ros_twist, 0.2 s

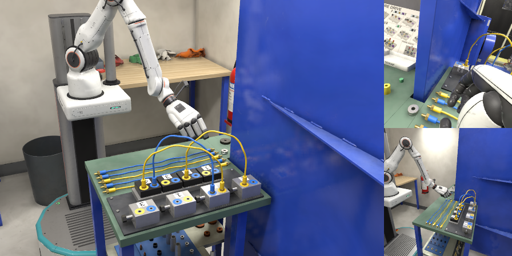R 526 385 77, 17 42 -89, 98 2 19, 12, tips 25 43 155, 25 91 157, 9 62 105, -14 57 93, -30 55 84. Base. Camera 1834 -303 787, -82 40 -41, 43 90 2

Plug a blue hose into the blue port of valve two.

twist: {linear: {x: -0.037, y: -0.002, z: -0.107}, angular: {x: 0.05, y: 0.07, z: -0.06}}
gripper: {position: 0.013}
thumb: {thumb_x: 0.000, thumb_y: 0.000, thumb_z: 0.000}
index: {index_x: 0.000, index_y: 0.000, index_z: 0.000}
middle: {middle_x: 0.000, middle_y: 0.000, middle_z: 0.000}
ring: {ring_x: 0.000, ring_y: 0.000, ring_z: 0.000}
little: {little_x: 0.000, little_y: 0.000, little_z: 0.000}
cmd_vel: {linear: {x: 0.000, y: 0.000}, angular: {z: 0.00}}
